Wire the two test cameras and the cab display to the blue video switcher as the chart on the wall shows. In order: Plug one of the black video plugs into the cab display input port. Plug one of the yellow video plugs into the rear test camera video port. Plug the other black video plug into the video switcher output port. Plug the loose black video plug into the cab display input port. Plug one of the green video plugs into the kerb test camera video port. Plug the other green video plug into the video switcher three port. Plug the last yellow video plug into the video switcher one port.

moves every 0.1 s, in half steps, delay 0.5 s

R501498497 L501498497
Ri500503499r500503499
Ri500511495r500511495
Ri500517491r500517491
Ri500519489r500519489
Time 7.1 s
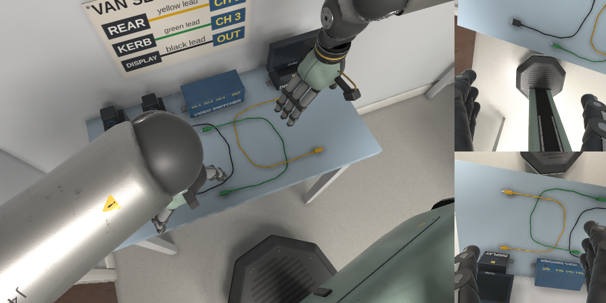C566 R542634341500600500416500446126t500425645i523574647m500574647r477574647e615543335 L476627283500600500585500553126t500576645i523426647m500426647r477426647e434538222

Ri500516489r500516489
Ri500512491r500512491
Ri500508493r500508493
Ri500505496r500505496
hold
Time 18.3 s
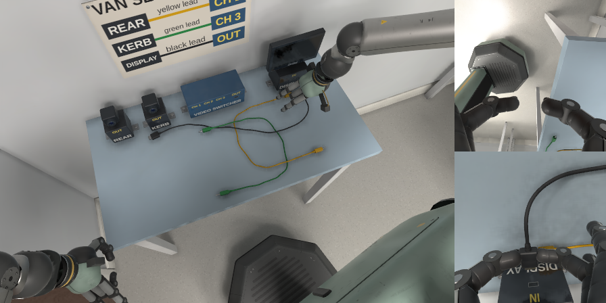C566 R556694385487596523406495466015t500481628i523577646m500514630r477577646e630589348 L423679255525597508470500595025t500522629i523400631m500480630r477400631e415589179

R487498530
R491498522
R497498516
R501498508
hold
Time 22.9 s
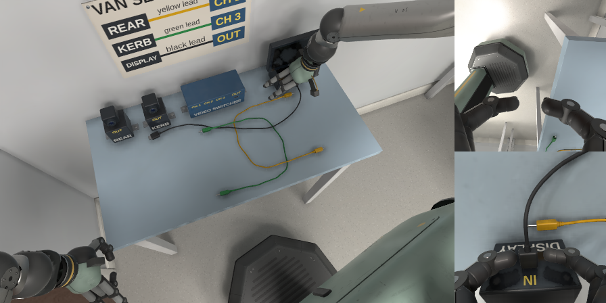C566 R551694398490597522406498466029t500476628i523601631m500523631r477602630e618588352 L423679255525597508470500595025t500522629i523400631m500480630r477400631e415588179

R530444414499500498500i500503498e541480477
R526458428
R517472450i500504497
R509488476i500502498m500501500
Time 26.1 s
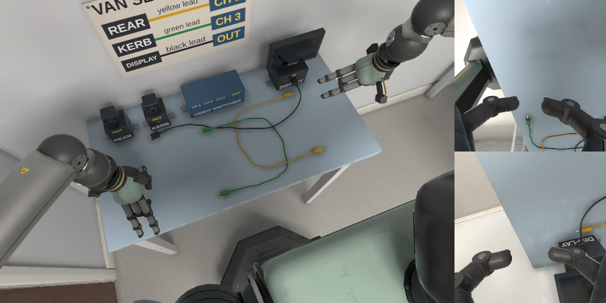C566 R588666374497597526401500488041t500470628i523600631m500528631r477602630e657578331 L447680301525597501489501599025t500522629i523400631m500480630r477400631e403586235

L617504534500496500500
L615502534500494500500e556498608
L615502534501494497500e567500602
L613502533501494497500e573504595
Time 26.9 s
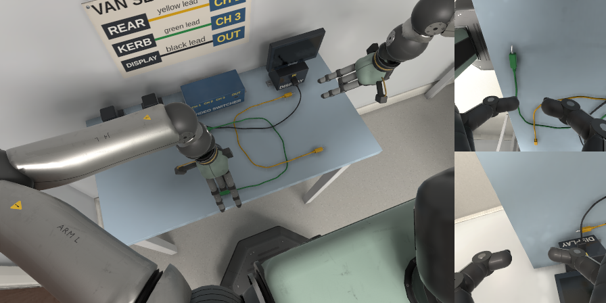C566 R588666375497597526401500488041t500470628i523600631m500528631r477602630e657578331 L495681315525597502482503598025t500522629i523400631m500480630r477400631e417582275

L615502532e601512560
L612504531502496499500
L613504533502494499500
L608508532499494498500
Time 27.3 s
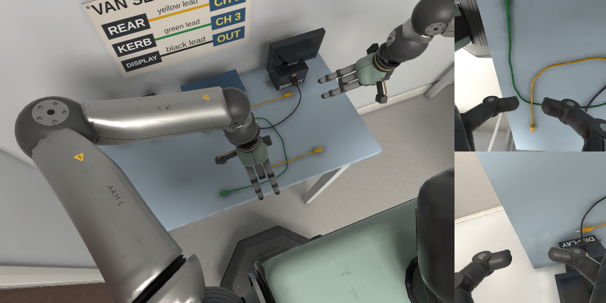C566 R588666374497597526401500488041t500470628i523600631m500528631r477602630e657578331 L519682323525597502477504597025t500522629i523400631m500480630r477400631e434583295

L605516529499494498500
L574530519
L543540508502496499500
L516526505
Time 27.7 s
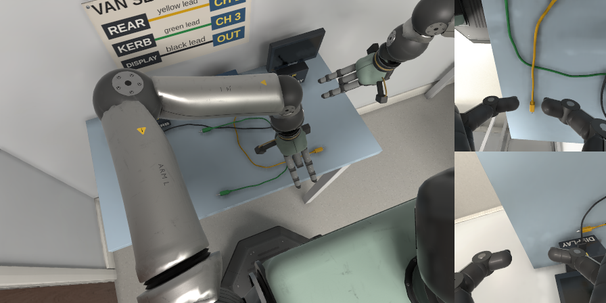C566 R588666375497597526401500488041t500470628i523600631m500528631r477602630e657578331 L545684330525597503474504596025t500522629i523400631m500480630r477400631e457586309

L502508499
hold
hold
hold
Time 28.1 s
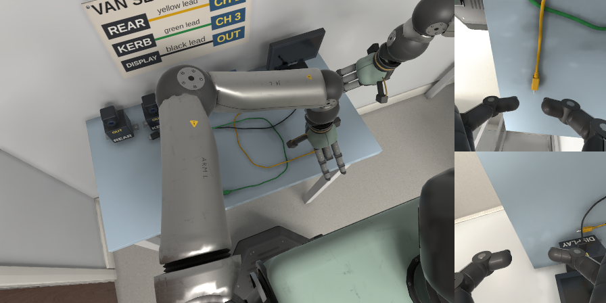C566 R588666375497597526401500488041t500470628i523600631m500528631r477602630e657578331 L564689336525597503470505595025t500522629i523400631m500480630r477400631e478591315

hold
hold
L495500498
hold
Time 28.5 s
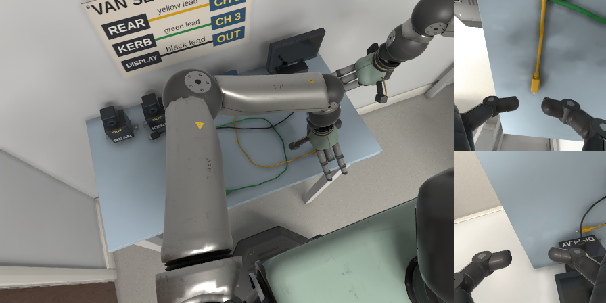C566 R588666374497597526401500488041t500470628i523600631m500528631r477602630e657578331 L566691336526597503469505595025t500522629i523400631m500480630r477400631e480594315

hold
hold
Re499500503 L503530503e513514502
L505560509500498500500
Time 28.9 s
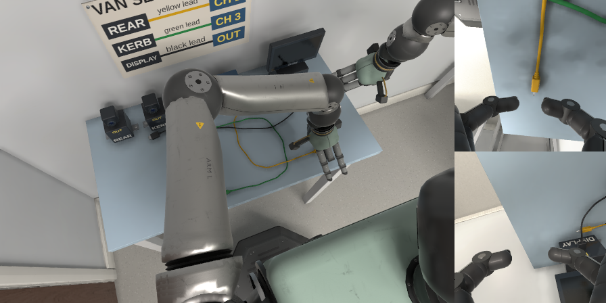C566 R588666375497597526401500488041t500470628i523600631m500528631r477602630e657578331 L566691336526597503469505595025t500522629i523400631m500480630r477400631e480594315

L504560505i500497497
L500540500
L499520498
hold
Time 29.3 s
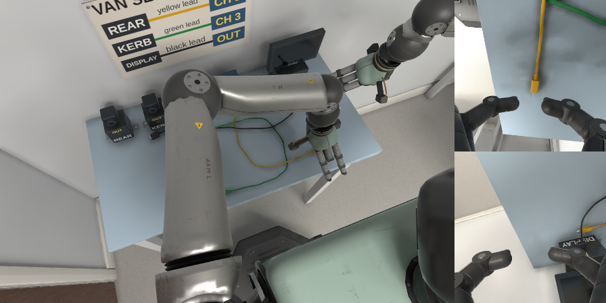C566 R588666374497597526401500488041t500470628i523600631m500528631r477602630e657578331 L565692337526596504469505595025t500522629i523400631m500480630r477400631e480594315

Lt500498501i500498498m500503500
Lt500497502m500505501
hold
Lt500497502i500497497m500505501
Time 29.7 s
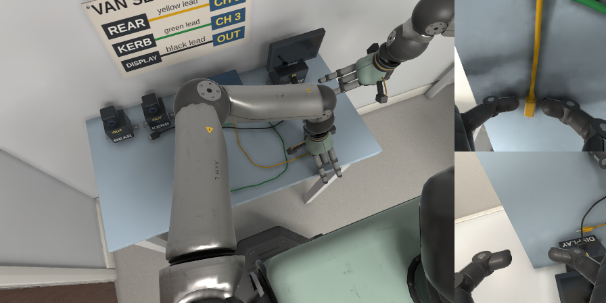C566 R588666375497597525401500488041t500470628i523600631m500528631r477602630e657578331 L566703338526597504468505595024t500521628i523400631m500480630r477400631e483601315

Lm500505500
Lt500498501m500505500
Lt500497501m500505500
Lm500505500
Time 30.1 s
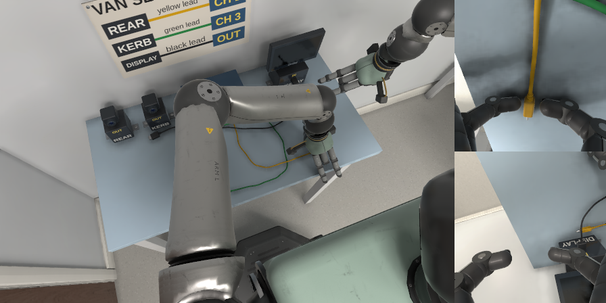C566 R588666374497597526401500488041t500470628i523600631m500528631r477602630e657578331 L566703338526597504468504595019t500519627i523401632m500483630r477400631e483601315

Lt500499500m500504498r500498498
Lt500493496i500499499m500514491r500501500
Lt500487492i500502502m500522483r500504503
Lt500485491i500505504m500524481r500506504
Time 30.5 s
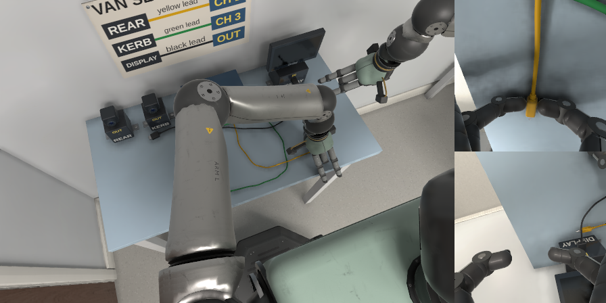C566 R588666374497597526401500488041t500470628i523600631m500528631r477602630e657578331 L566703338526597504468504595011t500517628i523401632m500488630r477400631e483601315

Lt500484491i500506504m500525481r500505503
Li500506504m500526481r500503502
Li500506504
Li500507504r500499499
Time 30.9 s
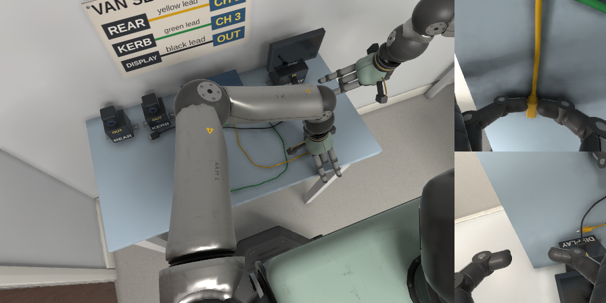C566 R588666374497597526401500488041t500470628i523600631m500528631r477602630e657578331 L566703338526597504468504595007t500516627i523402633m500491629r477402633e484601315

Li500507504
hold
Li500505503
hold
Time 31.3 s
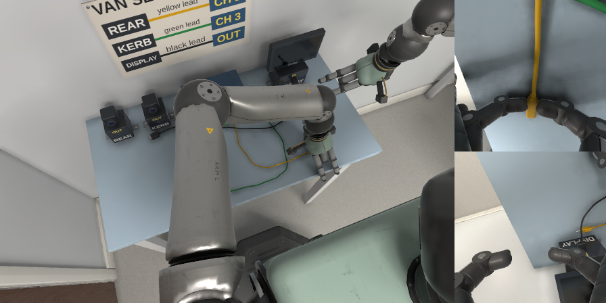C566 R588666374497597526401500488041t500470628i523600631m500528631r477602630e657578331 L566703338526597504468504595007t500515627i523409638m500491630r477413641e484601315

hold
L496460493496494499500
L487420492493486498500
L459404486492478494500t500485492m500524482
L428414474490472495500t500484490m500526479e408454485
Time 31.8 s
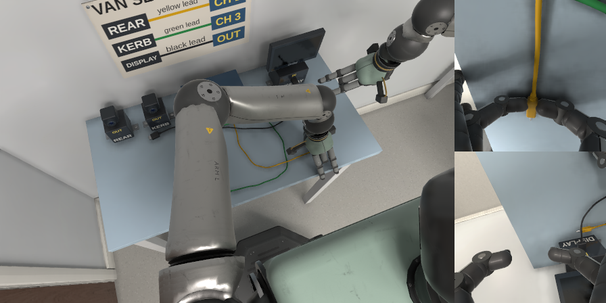C566 R588666374497597526401500488041t500470628i523600631m500528631r477602630e657578331 L566703338526596504468505595007t500515627i523417643m500491630r477416643e483601315

L401442464489470493500
L386474457489470493500
L376494454487470494500
L379496455489470491500
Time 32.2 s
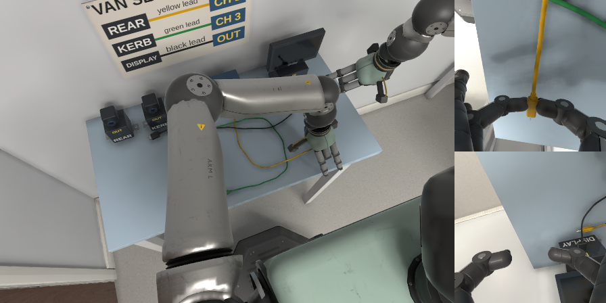C566 R588666375497597525401500488041t500470628i523600631m500528631r477602630e657578331 L564693337527596503462508592006t500515627i523419644m500491630r477416643e480597315

L379498455489470491500e375506418
L381498454490470491500e385500404
L378496453490470491500t500485491m500524481r500496497
L378496453490472491500t500488494i500502501m500520486r500497498
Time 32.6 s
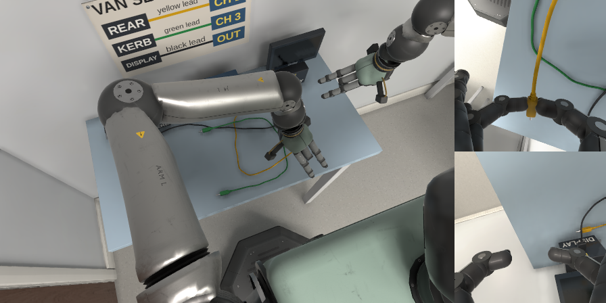C566 R588666374497597525401500488041t500470628i523600631m500528631r477602630e657577331 L542682330531595502443517580006t500515628i523419644m500491630r477416643e456592309

L379498455490472491500t500492496m500515490
L381500454492470490500t500493496m500513491
L378498453492470490500m500513492r500496497e439504354
Re495496504 L380498452494470489500i500500499r500495497e458500354
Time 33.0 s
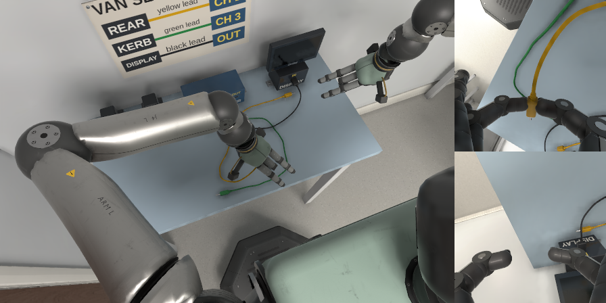C566 R588666375497597526401500488041t500470628i523600631m500528631r477602630e657578331 L516682321537593502428527563006t500515628i523419644m500491630r477416643e429593291

L381498454494470487500t500492496m500514491e474504357
L383498454494470487500t500493497m500513492e486506367
L380498452496470489500i500501501e496506370
L381496456498470488500t500492496m500514491e508502387
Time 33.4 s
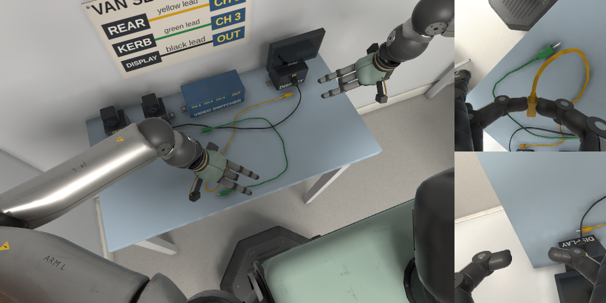C566 R588666374497597526401500488041t500470628i523600631m500528631r477602630e657579331 L490681311544590506418537544007t500515628i523420645m500491631r477417644e408595262

L381500467498470488500t500493496i500502501m500513491
L380502484496470489500i500501500
L387502522498470488500
L401504557500470487500m500513492
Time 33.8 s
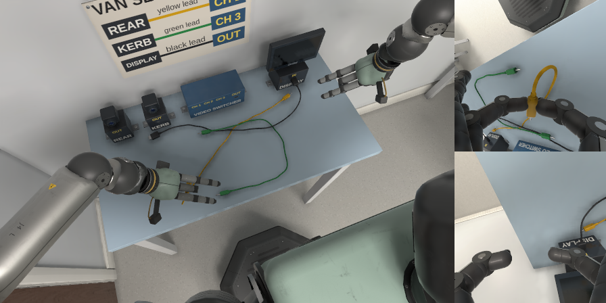C566 R588666374497597525401500488041t500470628i523600631m500528631r477602630e657578331 L464681302550586513415546523007t500515628i523421644m500491631r477413641e402596230

L420508587501470489500t500492496m500514491r500499499
L435512601501470489500
L447522603502470489500t500490495m500517489
L453534597505470490500t500488493m500519486e494516576
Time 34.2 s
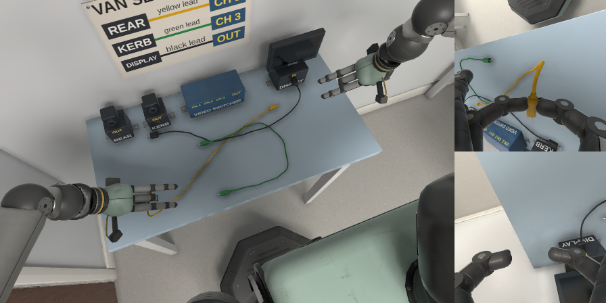C566 R588666374497597526401500488041t500470628i523600631m500528631r477602630e657578331 L438681298554581524416555503007t500515628i523423645m500491630r477412641e404597210

L466546573504476492500t500487492m500521484
L480546547502482495500t500485491m500524482
L493532522t500484489m500526479
L502510506503496501500
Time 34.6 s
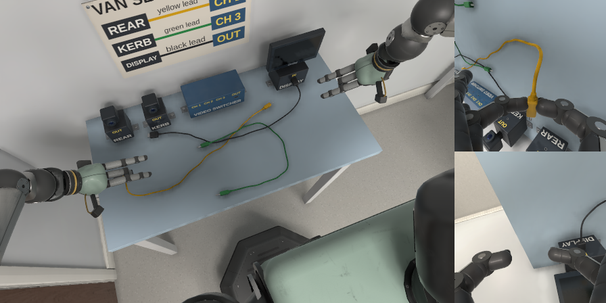C566 R588666375497597526401500488041t500470628i523600631m500528631r477602630e657578331 L420683318555575536424563485007t500515628i523422645m500491630r477415642e402598221

L504498499t500485490i500501500m500524481
Lt500488493i500503501m500520486r500497498
Lt500492495i500504502m500515490r500498499
Lt500493497i500502501m500513492r500497498
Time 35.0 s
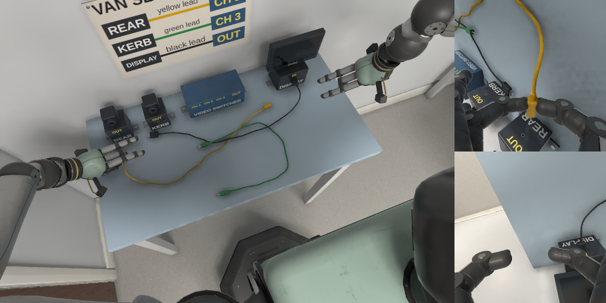C566 R588666374497597526401500488041t500470628i523600631m500528631r477602630e657578331 L414693332554571545431568475006t500515628i523422645m500491630r477416643e402602235

L503498501i500499500
L504498501t500493496r500497498
hold
hold
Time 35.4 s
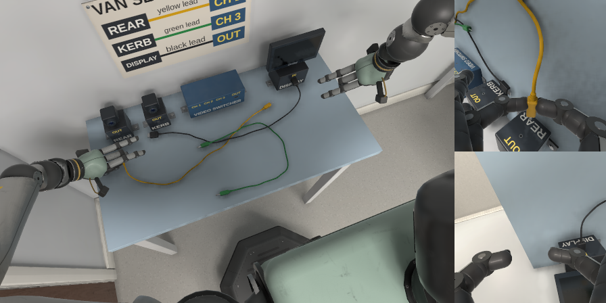C566 R588666374497597526401500488041t500470628i523600631m500528631r477602630e657578331 L414693332553571546431568475006t500515628i523424646m500491630r477416643e402603235

hold
L498496520500502500500
L495492542i500499499r500496497
L496490550500502500500
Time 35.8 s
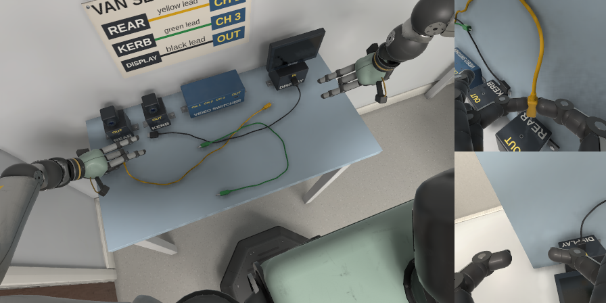C566 R588666374497597526401500488041t500470628i523600631m500528631r477602630e657578331 L414693333553571546431568475007t500515628i523424646m500491630r477416643e402603235

L494492544500502500500
L495494534
L495496523
hold
hold
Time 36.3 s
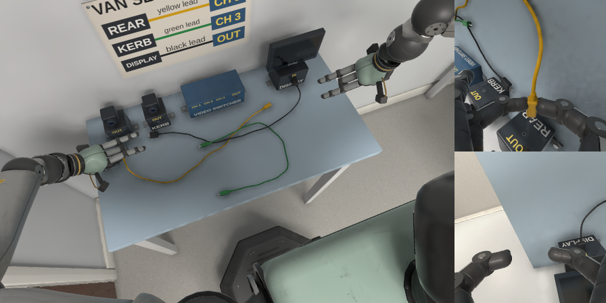C566 R588666374497597526401500488041t500470628i523600631m500528631r477602630e657578331 L413693337553571546430568476007t500515628i523424646m500491630r477415643e403603240

hold
L502498499
L500498500
L499498503500502500500
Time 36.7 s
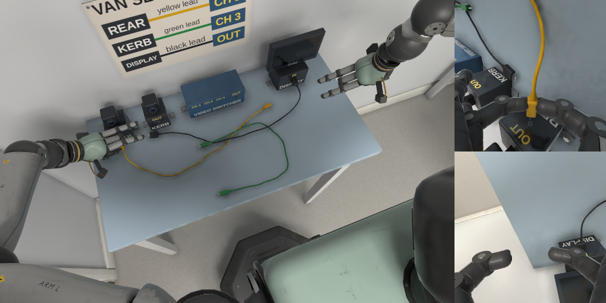C566 R588666374497597526401500488041t500470628i523600631m500528631r477602630e657578331 L412692345554571545430568476007t500515628i523423645m500491630r477416643e405604248

L498498505
L499498509
L499498509
L498498507
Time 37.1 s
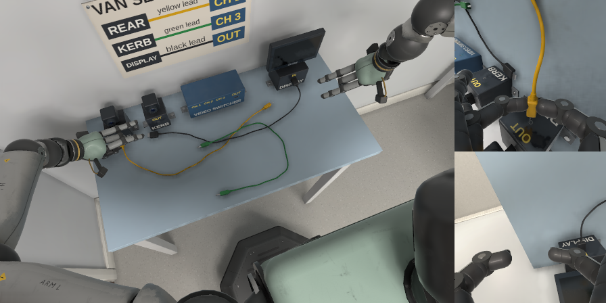C566 R588666374497597526401500488041t500470628i523600631m500528631r477602630e657578331 L412692346554571545430568476007t500515628i523423645m500491630r477416643e405604248

L496498508
L498498507t500492495m500514491
Lt500490495m500516489
Lt500488493m500519486
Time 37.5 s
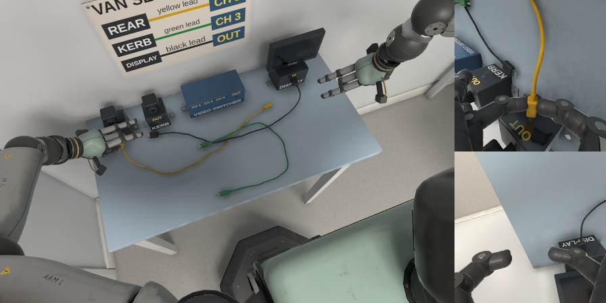C566 R588666374497597526401500488041t500470628i523600631m500528631r477602630e657578331 L411692347554571545430568477007t500515628i523423645m500491630r477416643e405604251

Lt500487492m500521484
Lt500484490m500525481
L499496509t500484489m500526479
L496496514
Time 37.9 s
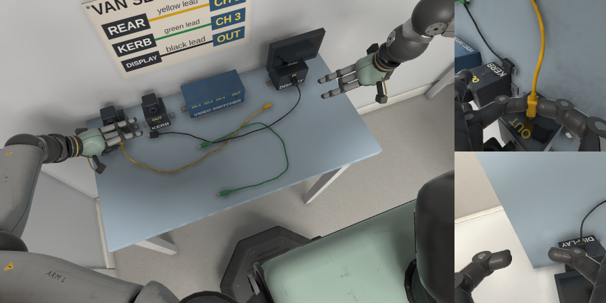C566 R588666374497597526401500488041t500470628i523600631m500528631r477602630e657578331 L411692348554571545430568477007t500515628i523423645m500491630r477416643e406605252

L495498516
L494496519501498502500
L493496522
L491496522
hold
L493494517
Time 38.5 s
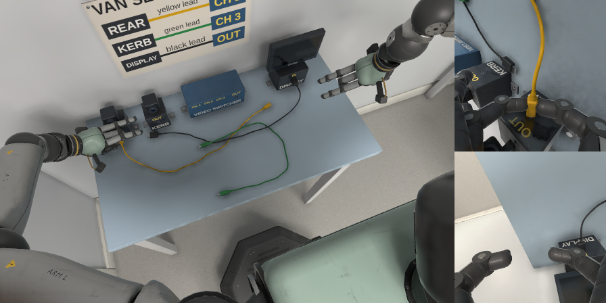C566 R588666374497597526401500488041t500470628i523600631m500528631r477602630e657578331 L410692349554571544430568476006t500515628i523423645m500491630r477416643e406605254

hold
hold
L495496510
L498498505t500488493m500521485r500495497
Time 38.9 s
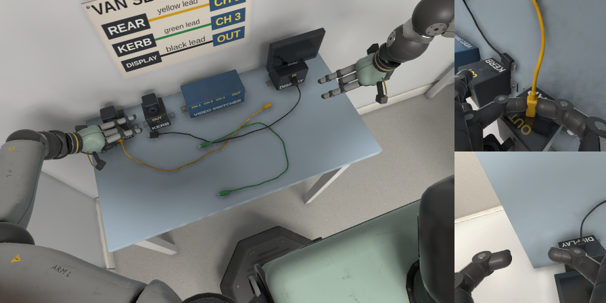C566 R588666374497597526401500488041t500470628i523600631m500528631r477602630e657578331 L410692351554572544430567476006t500515628i523423645m500491630r477416643e407605256

L500498500t500496498m500508496r500499499
L501498497t500501500m500501500r500501500
Lm500499500r500501501
L502498499t500501500r500503502
Lt500501500m500499500
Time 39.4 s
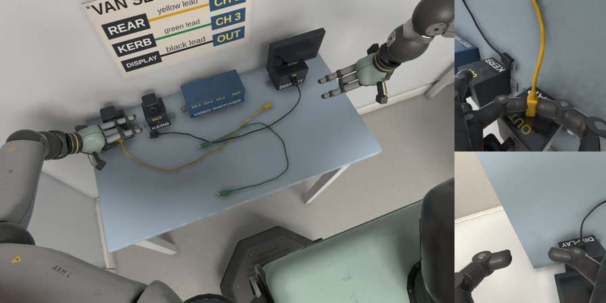C566 R588666374497597526401500488041t500470628i523600631m500528631r477602630e657578331 L410692351553572545430567476006t500515628i523423645m500491630r477416643e407606256

Lt500503500i500495498m500497500r500499500
Lt500507501i500489495m500492500r500494497
Lt500507501i500486492r500488491
Lt500503501i500486492m500496500r500481486
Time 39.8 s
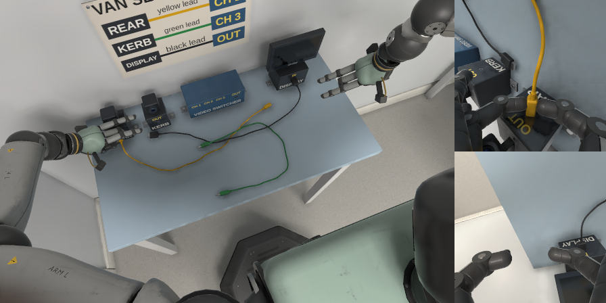C566 R588666375497597526401500488041t500470628i523600631m500528631r477602630e657578331 L410692351553572545430567476009t500516628i523423645m500490631r477416643e406605255

Lt500499501i500487491r500489492
Li500490492r500492493
Lt500498500r500497497
hold
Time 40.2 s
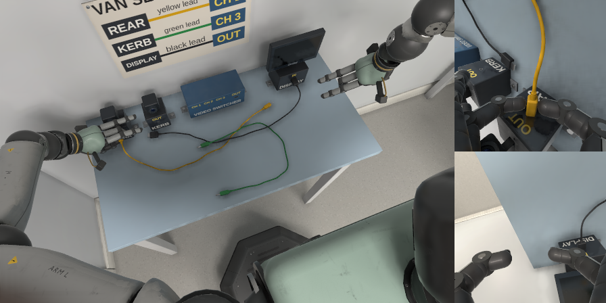C566 R588666374497597526401500488041t500470628i523600631m500528631r477602630e657578331 L410692351553572545430567476015t500519628i523418643m500486631r477415643e406605255

L503498497i500493494
hold
L501498497i500496496r500499500
hold
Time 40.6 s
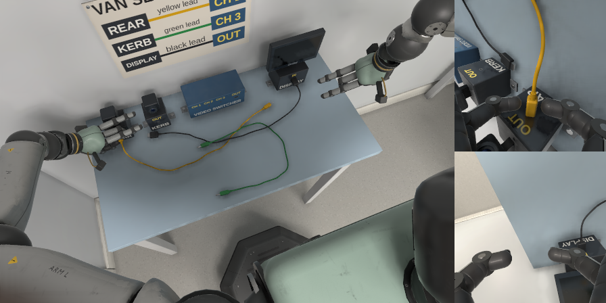C566 R588666374497597526401500488041t500470628i523600631m500528631r477602630e657578331 L410692351553572545430567476022t500521629i523403634m500482631r477400632e406605254

hold
R529504492 L498468482500502500500i500499499
R557508487 L500438468498504505500
R566508484 L531426473495508516500e488446466
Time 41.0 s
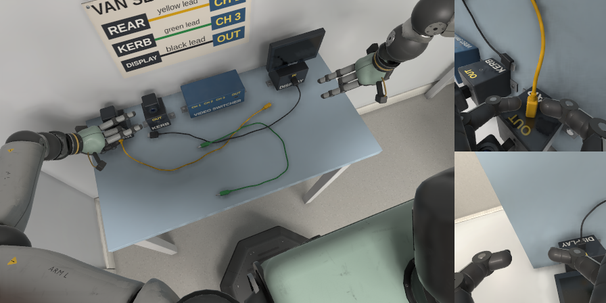C566 R588666374497597526401500488041t500470628i523600631m500528631r477602630e657578331 L410692350553572545430567476021t500520629i523399631m500482631r477398629e406605254

R559506486 L570438489493514528500
R534504495 L593468512490518533500
L603496530491520535500
L604510538493518534500
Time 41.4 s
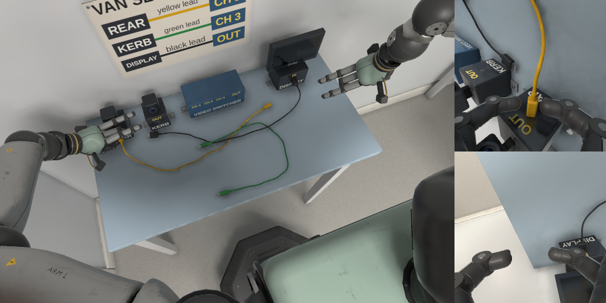C566 R590666374497597525401500488041t500470628i523600631m500528631r477602630e659579329 L409690349554572545430567476021t500520629i523398629m500482631r477397629e406604253

L603514536495518534500e531476583
L607518533495518535500e539478595
L599524529497516535500
L573536521499514528500
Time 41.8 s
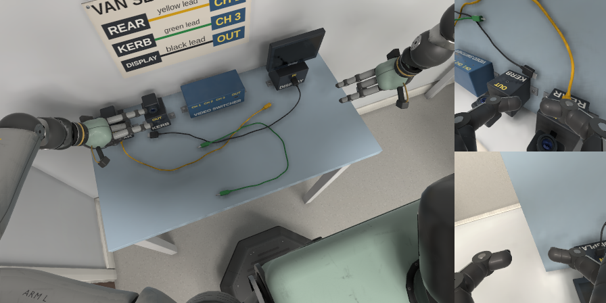C566 R602667371497597526401500488041t500470628i523600631m500528631r477602630e668584321 L422678346543582537417552480021t500520629i523397629m500482631r477397629e404594248

L540542512498510520500
L516528505
L502508499
hold
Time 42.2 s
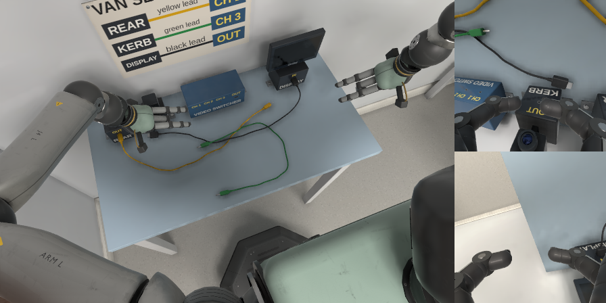C566 R601668372497597526401500488041t500470628i523600631m500528631r477602630e668584321 L444682354524593528404528491021t500520629i523397629m500482631r477397629e410590265

hold
hold
hold
L500500500
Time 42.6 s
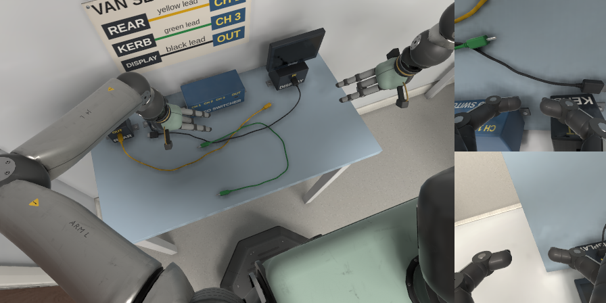C566 R602668372497597526401500488041t500470628i523600631m500528631r477602630e668584321 L454690358512596526401513497021t500520629i523397629m500482631r477397629e417591277

hold
L499498498
hold
hold
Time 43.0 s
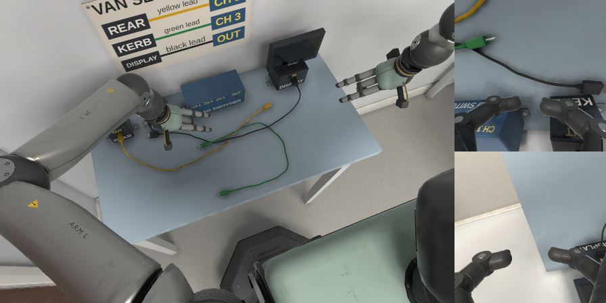C566 R602668372497597526401500488041t500470628i523600631m500528631r477602630e668584321 L454690358512596526401513497021t500520629i523397629m500482631r477397629e417591277

L499520511
L497542522
L497550522
L498544518
L499536509501500502500
